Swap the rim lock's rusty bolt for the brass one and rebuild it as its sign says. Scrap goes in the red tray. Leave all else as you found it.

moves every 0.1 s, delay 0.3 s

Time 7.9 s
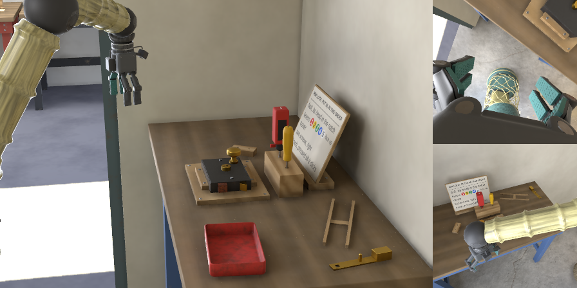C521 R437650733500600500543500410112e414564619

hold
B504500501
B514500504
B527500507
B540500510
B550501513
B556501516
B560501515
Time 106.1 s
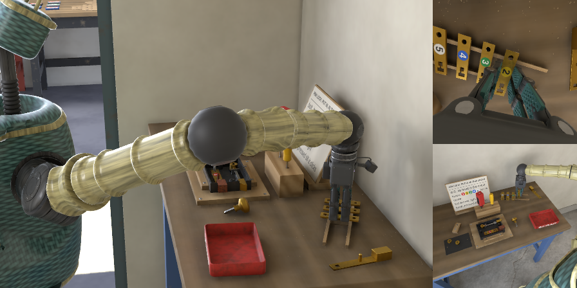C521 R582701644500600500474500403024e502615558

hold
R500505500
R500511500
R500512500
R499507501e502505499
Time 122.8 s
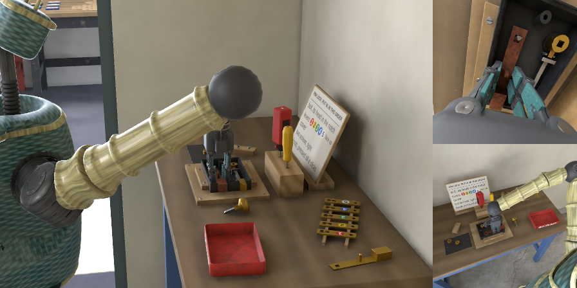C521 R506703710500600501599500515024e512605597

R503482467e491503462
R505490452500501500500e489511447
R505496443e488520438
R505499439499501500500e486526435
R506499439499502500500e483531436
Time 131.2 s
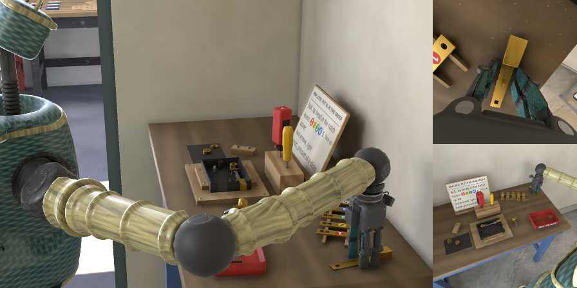C521 R590709603500600500531500405040e496657529

hold
hold
hold
hold
hold
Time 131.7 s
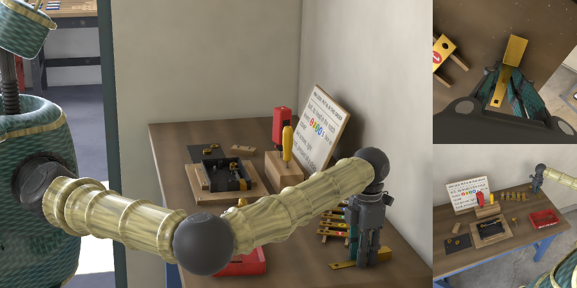C521 R589709603500600500531500405024e496657529

hold
R500489500
R499477501
R498468502
R496465505499502499500
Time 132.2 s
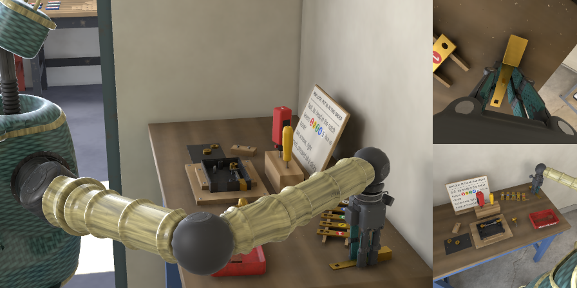C521 R589709603500600500532500405024e496657529

R488467515499506500500
R479471528500511500500
R469481539500516500500e503497504
R463491547500520500500e503498504
R460498551500522500500
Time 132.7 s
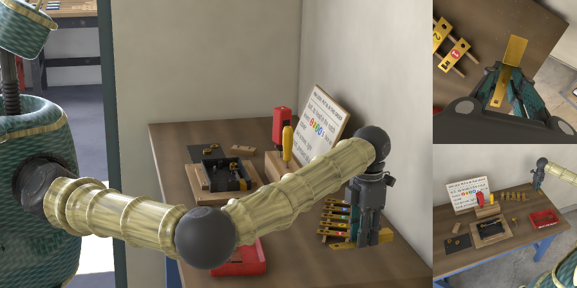C521 R588695605500600500527500404024e496652530

R460498551500522500500
R460499549501522500500
R461501548501522500500
R463502546501522501500e508490513
R464502544501522501500e509489515
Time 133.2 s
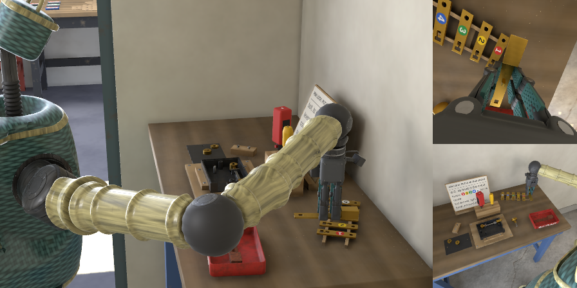C521 R570690629500600499490499400024e499646535

R465503543502523501500e509483519
R465502543502523501500e510480524
R463499547501522500500e511478528
R461498549500522500500e511475532
R460499549501522500500e510473535
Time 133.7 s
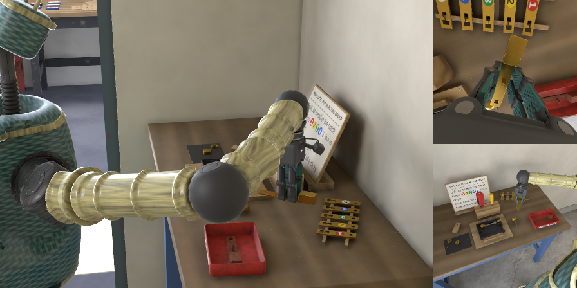C521 R549691655500600499450499413024e504637545

R462500547501522500500e509472538
R463500546501522501500e508472542
R462500548501522501500e507472545
R462499548500522500500e505471548
R464499545500521500500e502472548
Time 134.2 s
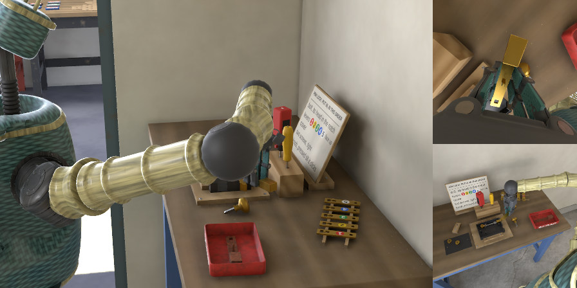C521 R529690681500600499419500441024e510623563

R474502533501516500500
R483504522501510501500e488468529
R488504515501507501500e472449531
R490503513500506500500e466446532
R493506509500504499500e476465525
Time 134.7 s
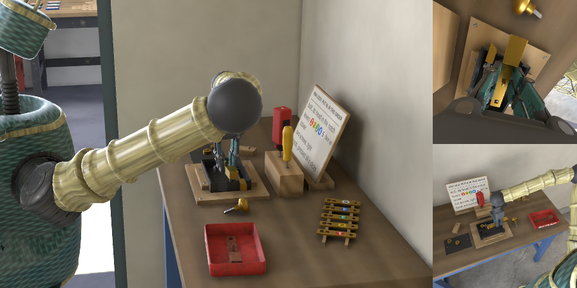C521 R510691705501600499403500476024e512608587

R498510503500502499500e489484515
R501508500500501500500e496495507
hold
hold
hold
